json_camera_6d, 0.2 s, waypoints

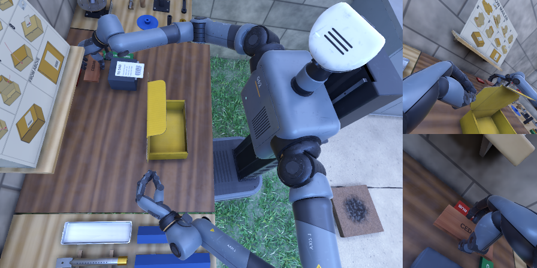R -453 -283 902, -20 38 90, -98 -4 -20, 50, tips 17 11 124, 26 77 125, 6 77 125, -15 76 121. L -159 132 690, -6 -81 58, 98 7 20, 0, tips 16 -41 123, 24 -52 124, 6 -50 125, -13 -52 121. Base. Camera 1636, 16 -38 -91
{"right": {"position": [-0.453, -0.283, 0.902], "rotation": [0.045, 0.923, -0.383, -0.979, -0.036, -0.202], "gripper": 0.050, "thumb": [0.017, 0.011, 0.124], "index": [0.026, 0.077, 0.125], "middle": [0.006, 0.077, 0.125], "ring": [-0.015, 0.076, 0.121]}, "left": {"position": [-0.159, 0.132, 0.690], "rotation": [0.203, -0.576, -0.792, 0.977, 0.067, 0.202], "gripper": 0.000, "thumb": [0.016, -0.041, 0.123], "index": [0.024, -0.052, 0.124], "middle": [0.006, -0.050, 0.125], "ring": [-0.013, -0.052, 0.121]}, "base": [0.000, 0.000, 0.000]}

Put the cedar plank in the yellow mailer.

{"right": {"position": [-0.436, -0.307, 0.878], "rotation": [0.046, 0.922, -0.384, -0.979, -0.034, -0.199], "gripper": 0.035, "thumb": [0.018, 0.026, 0.123], "index": [0.025, 0.068, 0.124], "middle": [0.006, 0.070, 0.124], "ring": [-0.015, 0.074, 0.121]}, "left": {"position": [-0.159, 0.132, 0.690], "rotation": [0.203, -0.577, -0.791, 0.977, 0.067, 0.202], "gripper": 0.000, "thumb": [0.017, -0.043, 0.122], "index": [0.024, -0.049, 0.124], "middle": [0.006, -0.050, 0.124], "ring": [-0.013, -0.052, 0.121]}, "base": [0.000, 0.000, 0.000]}
